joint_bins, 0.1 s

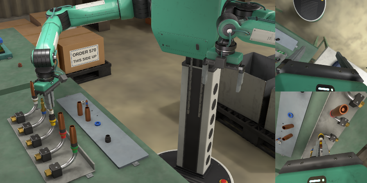R joints 78 52 -86 88 -97 84 -65, 639 -350 164, 0 0 -100, 98 20 0, 9. L joints 90 65 -76 130 99 -100 66, 426 282 331, 0 0 -100, 0 100 0, 110. Torso joints 739. Base. Camera 1501 606 884, -75 -47 -47, -52 85 -1

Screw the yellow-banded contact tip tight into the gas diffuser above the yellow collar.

128 128 128 128 128 127 168 1 128 128 128 128 128 128 128 255 128 128 128 128
